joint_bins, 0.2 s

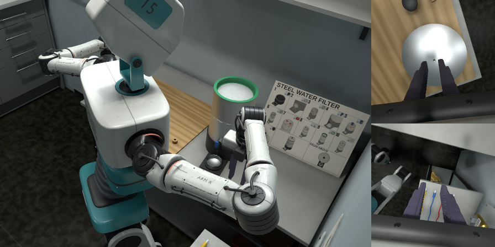R joints 129 63 -115 130 -71 88 -151, 332 -254 274, 0 0 -100, 54 -84 0, 32. L joints 110 132 -112 104 -104 87 -103, 132 628 93, 1 0 -100, -97 -22 0, 24. Torso joints 384. Base. Camera -148 -803 1119, 34 67 -66, 91 -41 5

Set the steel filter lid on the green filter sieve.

129 128 128 128 129 129 128 64 127 129 125 126 127 124 128 47 127 128 128 128
